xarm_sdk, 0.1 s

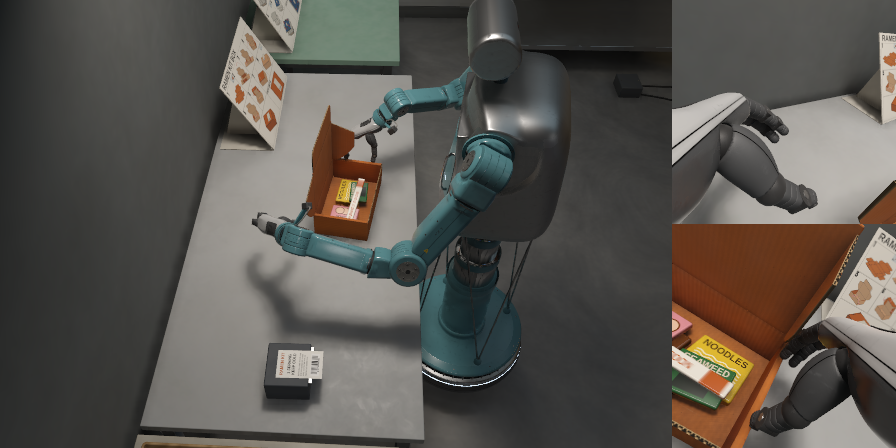R 420 -130 98, -1 23 -97, 100 1 -1, 71, tips 17 4 125, 21 90 125, 4 90 125. L 578 233 156, 1 -74 -67, -100 -1 0, 72, tips 15 -3 124, 22 -90 125, 4 -90 125. Base. Camera 130 1323 1485, 16 -63 -76, -97 -23 -2
right.set_servo_cartesian([420.0, -130.5, 98.1, -179.5, -13.4, 90.5])
right.set_gripper_position(630)
right.move_thumb(16.5, 4.0, 124.6)
right.move_index(21.2, 90.2, 125.0)
right.move_middle(4.0, 90.0, 125.2)
left.set_servo_cartesian([577.6, 233.1, 156.1, -179.8, -47.8, -89.6])
left.set_gripper_position(638)
left.move_thumb(15.0, -3.1, 124.4)
left.move_index(21.5, -89.9, 125.4)
left.move_middle(4.1, -90.4, 125.0)
base.move(0.0, 0.0, 0.0)

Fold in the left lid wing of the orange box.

right.set_servo_cartesian([413.6, -133.3, 80.5, -176.8, -11.3, 89.8])
right.set_gripper_position(633)
right.move_thumb(14.9, 3.3, 124.6)
right.move_index(20.6, 89.9, 125.0)
right.move_middle(4.0, 90.2, 125.2)
left.set_servo_cartesian([578.4, 232.8, 155.1, -179.9, -47.7, -89.5])
left.set_gripper_position(639)
left.move_thumb(14.8, -2.8, 124.4)
left.move_index(21.5, -89.7, 125.5)
left.move_middle(4.2, -90.2, 125.1)
base.move(0.1, -0.1, 0.0)
